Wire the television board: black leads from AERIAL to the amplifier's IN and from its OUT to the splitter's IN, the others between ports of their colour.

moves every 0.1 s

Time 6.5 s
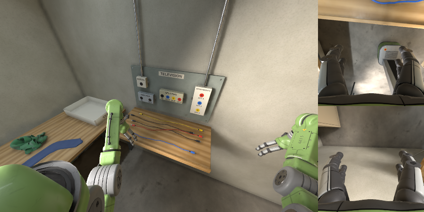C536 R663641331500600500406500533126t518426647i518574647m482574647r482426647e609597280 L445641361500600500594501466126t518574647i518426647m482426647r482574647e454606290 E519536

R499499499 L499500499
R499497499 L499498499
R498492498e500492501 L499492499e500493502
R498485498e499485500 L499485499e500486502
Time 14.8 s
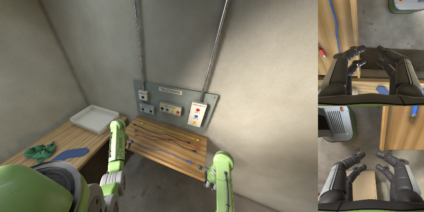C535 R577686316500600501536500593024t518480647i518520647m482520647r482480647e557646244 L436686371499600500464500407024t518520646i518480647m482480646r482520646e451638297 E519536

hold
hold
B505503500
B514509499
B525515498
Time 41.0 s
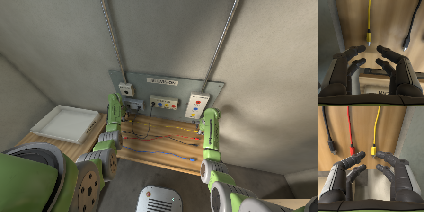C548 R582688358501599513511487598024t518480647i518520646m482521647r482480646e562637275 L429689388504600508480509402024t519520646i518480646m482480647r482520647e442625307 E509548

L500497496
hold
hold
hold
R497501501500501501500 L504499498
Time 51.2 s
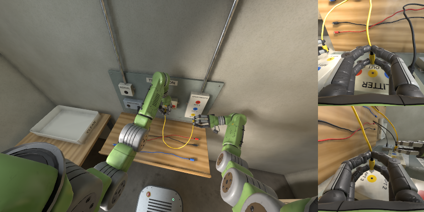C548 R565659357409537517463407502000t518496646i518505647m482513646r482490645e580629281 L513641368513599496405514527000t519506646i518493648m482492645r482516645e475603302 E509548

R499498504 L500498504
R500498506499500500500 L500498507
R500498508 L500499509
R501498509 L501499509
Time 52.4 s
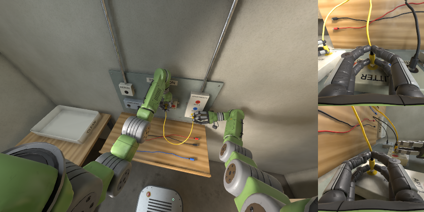C548 R566659365409537517463407502000t518496646i518505647m482513646r482491645e584621291 L514641376513599495405514527000t519506646i518493648m482492645r482516645e477600311 E509548

L499499503
hold
hold
L499499503
L499499504
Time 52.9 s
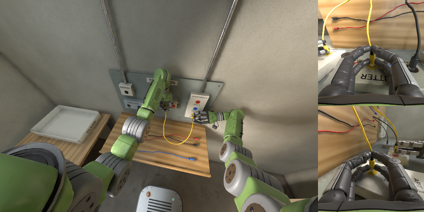C548 R566659366409537517463407502000t518496646i518505647m482513646r482491645e584621291 L514641376513599495405514527000t519506646i518493648m482492645r482516645e477600311 E509548

L500499506
L500499508
L500499509
L500499510
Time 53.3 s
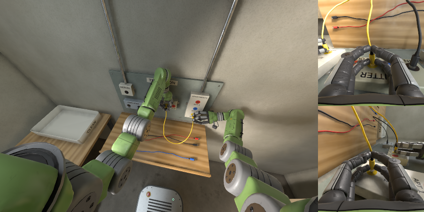C548 R566659366409537517463407503000t518496646i518505647m482513646r482491645e584621291 L515641378513599495405514526000t519506646i518493648m482492645r482516645e478599313 E509548

L500499509
hold
hold
R500500504 L500499507
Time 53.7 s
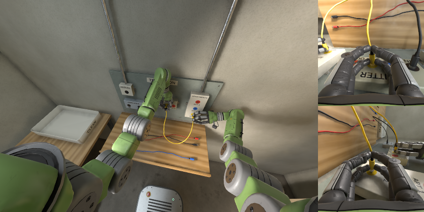C548 R566658366409537517463407503000t518496646i518505647m482513646r482491645e584621292 L515641378513599495404514526000t519506646i518493648m482492645r482516645e478599314 E509548

R500500505 L499499505i500548458m500544464r500456469
R501500507 L499499502t500475483i500538471m500534476r500464479
R501499509 L499499499t500496495i500512491m500510494r500485495
R501499510 L499499498t500512500i500490498m500490500r500502501
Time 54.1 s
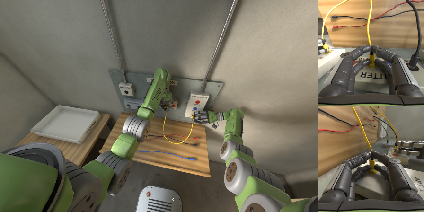C548 R566659367409537516463407503000t518496646i518505647m482514646r482491645e584620292 L514641377513599496405514527000t519508645i518492647m482491646r482516646e478600312 E509548

R501498510 Lt500514501i500487499m500487501r500504501
R501498508 Lt499515502i500485501m500487502r500504501
Lt500506501i500492501m500493501r500504501
Lt500501500i500498500m500498500r500501500
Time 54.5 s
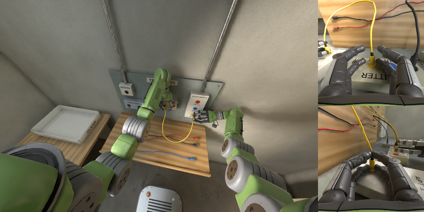C548 R567659368409537516463407502000t518496646i518505647m482514646r482492645e585618295 L515640377513599496405514527027t518522647i518479646m482479647r482521647e478600313 E509548

Lt500498500i500501500m500501500
hold
R501498508
hold
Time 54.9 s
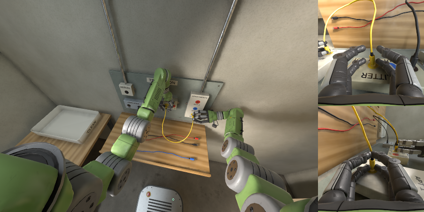C548 R567659368409537516463407503000t518496646i518505647m482514646r482492645e585618295 L515640377513599496405514527024t518520647i518480646m482480647r482520646e478600312 E509548

hold
L500502504
L500503505
L500503506
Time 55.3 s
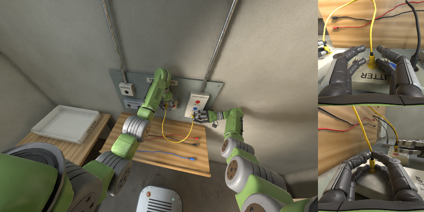C548 R567659368409537516463407503000t518496646i518505647m482514646r482492645e585618295 L515641377513599495405514527024t518520647i518480646m482480647r482520646e478600313 E509548

hold
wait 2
L500502503
L500501502500500500500
R500499505 L499497501502500500500
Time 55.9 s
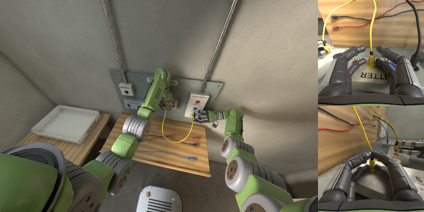C548 R567659368409537516463407503000t518496646i518505647m482514646r482492645e585618295 L515641378513599496405514527024t518520647i518480646m482480647r482520646e478600313 E509548

R500499503t500532477i500456463m500455468r500539470 L497491498505500499500
R499499501t500516489i500473482m500471484r500524486 L495484494510499498500
R499499499t500494498i500501496m500494497r500500498 L490482488511498498500
Rt500485501i500514500m500505501r500489502 L485487482509498498500
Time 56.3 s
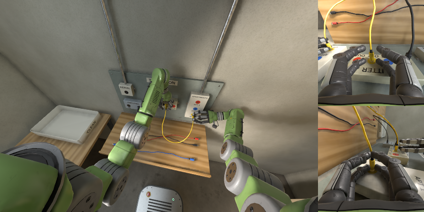C548 R566659366409537517463407503000t518494645i518505646m482515646r482490645e584620291 L513635374515599508405513527024t518520647i518480646m482480647r482520646e475604304 E509548

Rt500483502i500517501m500506501r500488502 L475494479507497499500
Rt500489502i500516502m500507501r500488502 L461500477505495501500
Rt500497500i500506500m500504500r500490501 L449502477503489501500
Ri500501500m500501500 L441504480502480501500
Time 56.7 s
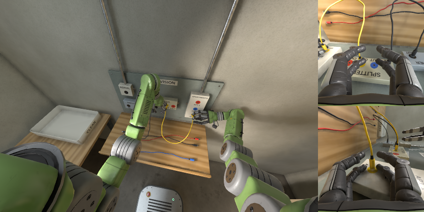C548 R566659366409537517463407503026t518479647i518522646m482521647r482479646e584620290 L498634365515597518403511520024t518520647i518480646m482480647r482520646e466611291 E509548

Ri500498500m500499500r500495501 L437505487501473501500e478508475
R500499498r500498501 L438506497501468502500e482503484
R504498496501503499500r500500501 L440508505500466502500
R510495491503507499500r500502500 L441513510498466502500
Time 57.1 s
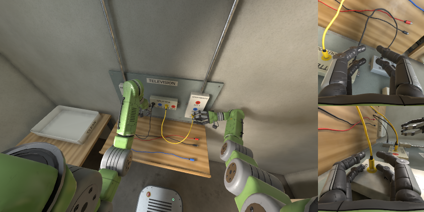C548 R567659366409538518462407503024t518480646i518520646m482520647r482475647e584621289 L473637364505597524403510478024t518520647i518480646m482480647r482520646e459615283 E509548

R514493485504510499500r500504499 L440520509497466501500
R514493481504510499500r500504499 L439531504496466500500
R511496478504508499500 L440542497494467498500
R508501478502504498500r500502500 L443551491493468497500
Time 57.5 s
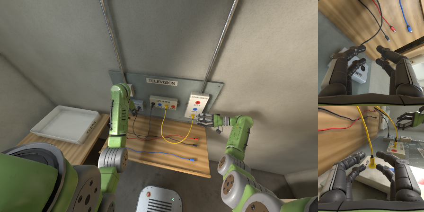C548 R573657359413538533461408503024t518480646i518520646m482520647r482479647e581632277 L448649366495598517424508435024t518520647i518480646m482480647r482520646e453620285 E509548

R507508478499502495500 L452556485493468496500
R510514477498501488500 L465558480494468495500e490523491
R512520476496500482500 L478557477494468495500e494520485
R513522477495500477500 L487554474494469495500
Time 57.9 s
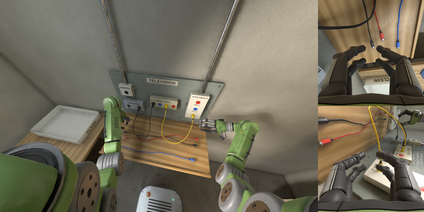C548 R577663350421552533447416507024t518480646i518520646m482520647r482480647e578636269 L433672359497600506461504408024t518520647i518480646m482480647r482520646e449629281 E509548

R514522481494501475500 L493546476496472496500
R514523487494501473500 L495535481497477497500
R512523492493505474500 L497523487498483498500
R508524496492511475500 L498512492499491499500
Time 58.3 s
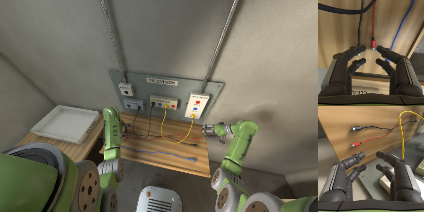C548 R584673345447579530421441516024t518480646i518520646m482520647r482480647e572640265 L431688351501600500494500400024t518520647i518480646m482480647r482520646e448635277 E509548

R505524497490519476500 L499505496500497500500
R502524498488527478500
R499522498486533480500
R497520499484535483500
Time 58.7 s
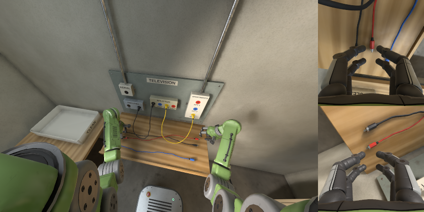C548 R586684344484595526419472552024t518480646i518520646m482520647r482480647e563643261 L431689350501600500497500400024t518520647i518480646m482480647r482520646e448636276 E509548

R498515500485536488500
R499510500488536495500
R500504500492535500500
R500501498496535503500
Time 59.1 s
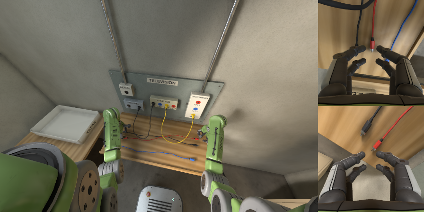C548 R586688343503599510454492588024t518480646i518520646m482520647r482480647e561642265 L431689350501600500497500400024t518520647i518480646m482480647r482520646e448636276 E509548

R500500498498536505500
R500500498499535505500
R499499499499532505500
R498499499499526504500
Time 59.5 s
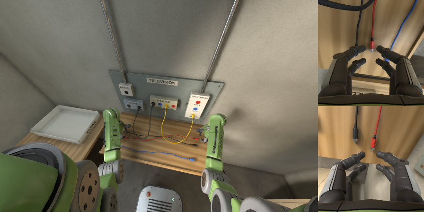C548 R586689343500600507502493600024t518480646i518520646m482520647r482480647e561641267 L431689350501600500497500400024t518520647i518480646m482480647r482520646e448636276 E509548

R498499499499519503500
R499500499500510501500
R499500499500504500500 L500499499
hold
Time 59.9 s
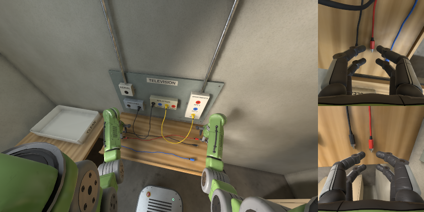C548 R585689343499600507520494598024t518480646i518520646m482520647r482480647e562640267 L431689350501600500497500400024t518520647i518480646m482480647r482520646e448636276 E509548

hold
hold
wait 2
R501499499 L500498498
L501497496
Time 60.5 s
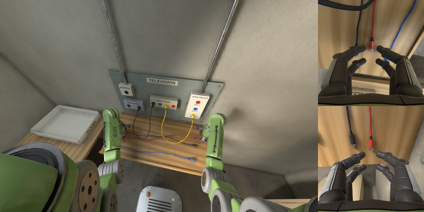C548 R585688343499600506520494598024t518480646i518520646m482520647r482480647e562640267 L431689350502600500497500400024t518520647i518480646m482480647r482520646e448636276 E509548

R501500499
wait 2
R500499499
hold
R498499499 L501500498
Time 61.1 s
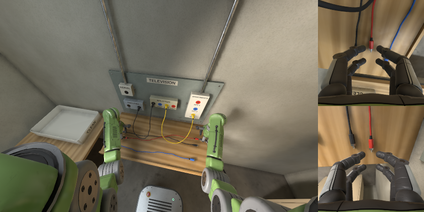C548 R586689343499600506520494598024t518480646i518520646m482520647r482480647e562640267 L431688349501600500497500400024t518520647i518480646m482480647r482520646e448636275 E509548

R495499500 L504502498
R489500501501499500500 L509506498500500499500
R482502503 L514511499
R478508504 L513517499
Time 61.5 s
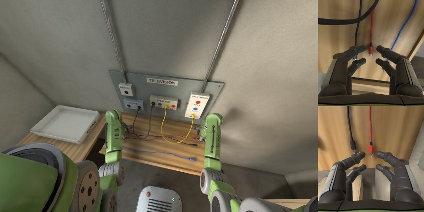C548 R580689345499600507519493598024t518480646i518520646m482520647r482480647e560641267 L435692349502600499497500400024t518520647i518480646m482480647r482520646e449637274 E509548

R479513505501499500500 L508521499
R485519503 L503521499
R492522502 L501519499
R497520501 L501513498
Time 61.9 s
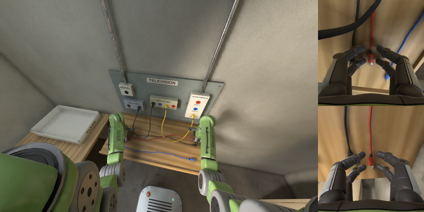C548 R575698346499600507518493598024t518480646i518520646m482520647r482480647e558641266 L437701349502600499497499400024t518520647i518480646m482480647r482520646e450639273 E509548

R500517500 L501507498
R501511500 L500503498
R500507499
hold
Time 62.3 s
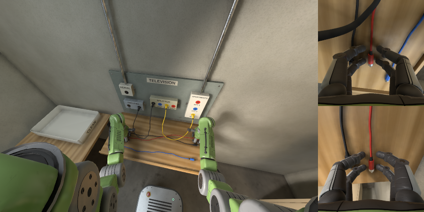C548 R575701347500600508518492598023t518480646i518520646m482520647r482481646e558642267 L437701350502600500497500400024t518520647i518480646m482480646r482520646e450639274 E509548

Lr500500501
R500504500500500501500t500500501i500499500m500498500 Lt500498500i500501501m500501501
Rt500504500i500496500m500495500r500503501 Lt500495500i500504501m500504501r500496501
Rm500495500 Lt500495500i500505500m500505500
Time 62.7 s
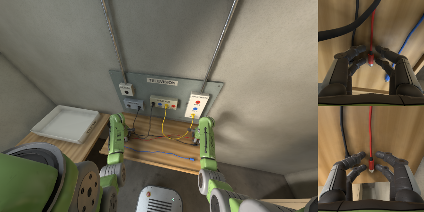C548 R575701347499600507518493598020t518482646i518518646m482517647r482481646e558642268 L437701350502600500497500400019t518517647i518482647m482481647r482519647e450639275 E509548

Rt500505500i500496500m500495500 Lt500495500i500506500m500506500r500495500
Rt500504500i500496500m500495500r500503501 Lt500495500i500506500m500506500r500494500
Rt500504500i500496500m500495500r500503501 Lt500495500i500506500m500505500r500494500
Rt500504500i500496500m500494500r500503501 Lt500495500i500506500m500506500r500494500
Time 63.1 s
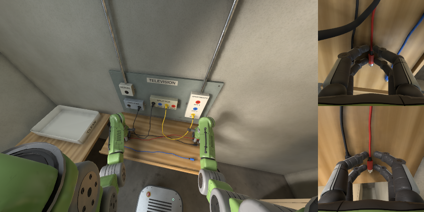C548 R575701347500600507518493598010t518487646i518513646m482512647r482482646e558642268 L437701350502600500497500400005t518510647i518489647m482486647r482515647e450639275 E509548

Rt500504500i500496500m500494500r500503501 Lt500495500i500506500m500503500r500499500
Rt500504500i500496500m500499499r500499500 Lt500495500i500506500m500501500
Rt500505500i500496500m500500499 Lt500494499i500507499
Rt500505500i500496500r500499501 Lt500495499i500508499
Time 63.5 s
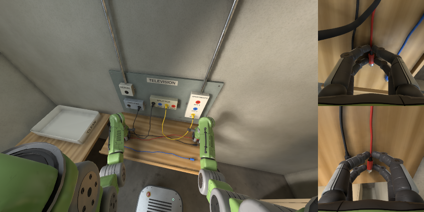C548 R575701347500600507518493598002t518492647i518510647m482511647r482481645e558642268 L437701350502600500497500400001t518508648i518491648m482487647r482516647e450639275 E509548

Rt500505500i500495500r500498501 Lt500486493i500519490m500518492r500482492
Rt500506500i500494500 Lt500473484i500537475m500536478r500464479
Rt500506499i500493499 Lt500462472i500549456m500548461r500452463
Rt500505498i500493497m500495498r500503500 Li500550456r500452463
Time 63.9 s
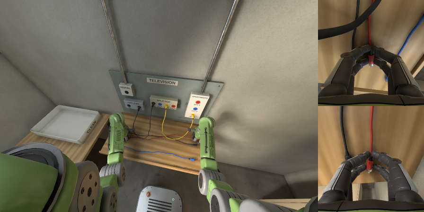C548 R575701347499600508518493598001t518492648i518509648m482511647r482480646e559642268 L437701350503600500497501400000t518507647i518492647m482489646r482513646e450639275 E509548

R500505499500500500500t501520489i500472484m500474487r500525490 Lm500547462
Rt501532479i500457468m500460472r500541476 Li500549457r500453464
Rt500538472i500451457m500455462r500547467
Rm500455463
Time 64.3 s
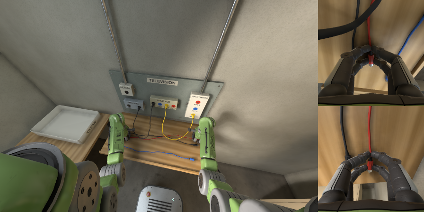C548 R575701347498600508518493598000t518494647i518506647m482508646r482485645e559642267 L437701350503600500497501400000t518507647i518492647m482489646r482513646e450639274 E509548

R500502500r500544468 L501500498
R500498499t500535474i500455460r500544469 L501496497
R502490498 L502486495
R506481496 L503475492
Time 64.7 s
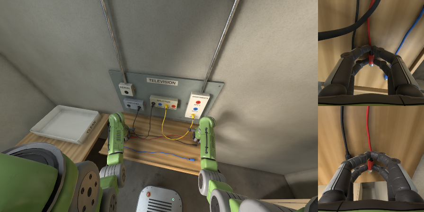C548 R575699346499600508518493598000t518495646i518505646m482509646r482485645e558642266 L437697348502600500497500400000t518507647i518492647m482489646r482513646e450639272 E509548

R513480494 L510474486
R519486493 L517481482
R523493494 L523490484
R522497496 L524496489
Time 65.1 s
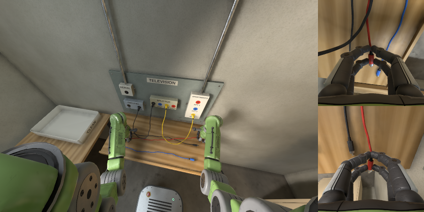C548 R583694345499600508518492598000t518495646i518505646m482509646r482485645e560641267 L444691343502600500497500400000t518507647i518492647m482489646r482513646e452638267 E509548

R516500497 L519500494
R509500498 L511501497
R503499499 L505501498
L501500499
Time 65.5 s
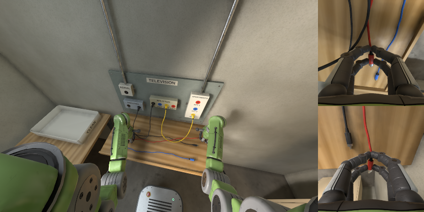C548 R586694344499600508518493598000t518495646i518505646m482509646r482485645e562641266 L449691341502600500497500400000t518507647i518492647m482489646r482513646e453638265 E509548

L499499499
hold
hold
hold
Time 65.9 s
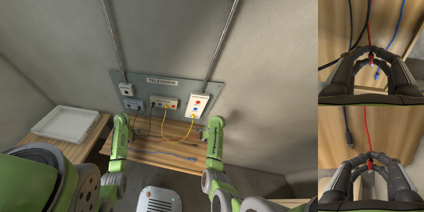C548 R586694344499600508518493598000t518495646i518505646m482509646r482485645e562641267 L449691341502600500497500400000t518507647i518492647m482489646r482513646e453638265 E509548

hold
hold
hold
hold
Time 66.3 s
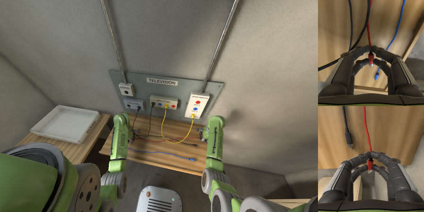C548 R586694344499600508518493598000t518495646i518505646m482509646r482485645e562641266 L449691341502600500497500400000t518507647i518492647m482489646r482513646e453638265 E509548

hold
R500499498 L500499497
R499497496500499499500 L501498495500501500500
R498493490501494498500 L505496491501504500500
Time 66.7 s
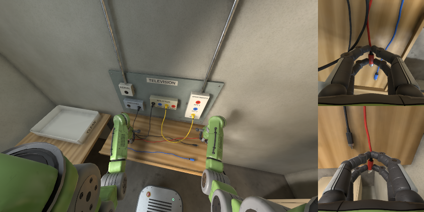C548 R586693343500600508517492598000t518495646i518505646m482509646r482485645e561641266 L449690340502600500496500400000t518507647i518492647m482489646r482513646e453638264 E509548

R497489484501488497500 L511494487502508500500
R495485477502480496500 L520491481502514501500
R494483473502472494500 L530486478503520502500
R494483471502466492500 L537480478504524502500
